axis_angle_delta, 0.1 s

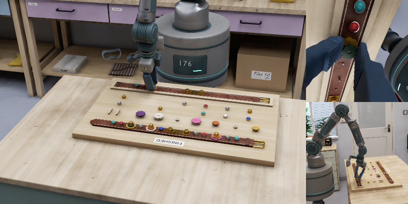R 362 -140 56, -27 5 -96, -95 16 28, 23. Camera 1890 63 888, -85 -11 -51, -11 99 -3

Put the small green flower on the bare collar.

position: 0.0 0.0 -0.6; rotation: -0.99 -0.15 -0.03 0.2; gripper: 1.9
